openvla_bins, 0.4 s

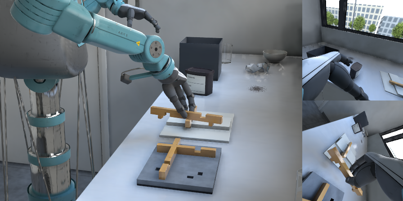R 92 29 1141, 37 92 13, 42 -29 86, 11, tips 15 33 125, 22 59 126, 4 60 125. L -29 -274 1634, 31 82 -49, -92 13 -36, 96, tips 15 12 123, 21 -106 124, 4 -106 125. Base. Camera 472, 0 -95 -30

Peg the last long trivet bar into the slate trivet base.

131 136 105 128 184 146 0 128 128 128 128 128 128 128 128 128 128 128 128 128 128 128 255 128 128 128 128 128 128 128 128 128 128 128 128
